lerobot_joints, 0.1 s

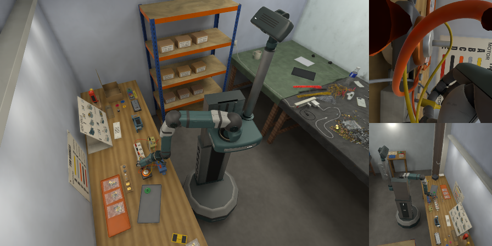R joints 99 76 98 -61 -57, -56 -603 52, -59 -52 -62, 55 -82 17, 1, tips 17 35 106, 19 57 108, 6 45 62. Torso joints 794. Base. Camera 738 -422 1311, -65 13 -75, 20 98 0
{"j1.pos": 99.0, "j2.pos": 76.2, "j3.pos": 98.1, "j4.pos": -61.3, "j5.pos": -56.8, "grip.pos": 1, "thumb_x.pos": 17.0, "thumb_y.pos": 34.5, "thumb_z.pos": 106.4, "index_x.pos": 18.7, "index_y.pos": 56.5, "index_z.pos": 108.1, "middle_x.pos": 6.4, "middle_y.pos": 45.1, "middle_z.pos": 62.3, "t1.pos": 794.2, "forward.pos": 0.0, "left.pos": 0.0, "turn_left.pos": 0.0}

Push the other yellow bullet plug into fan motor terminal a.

{"j1.pos": 98.8, "j2.pos": 76.3, "j3.pos": 98.5, "j4.pos": -61.6, "j5.pos": -56.9, "grip.pos": 0, "thumb_x.pos": 18.3, "thumb_y.pos": 39.1, "thumb_z.pos": 104.3, "index_x.pos": 19.5, "index_y.pos": 52.1, "index_z.pos": 105.8, "middle_x.pos": 6.4, "middle_y.pos": 45.1, "middle_z.pos": 63.3, "t1.pos": 794.1, "forward.pos": 0.1, "left.pos": 0.0, "turn_left.pos": 0.0}
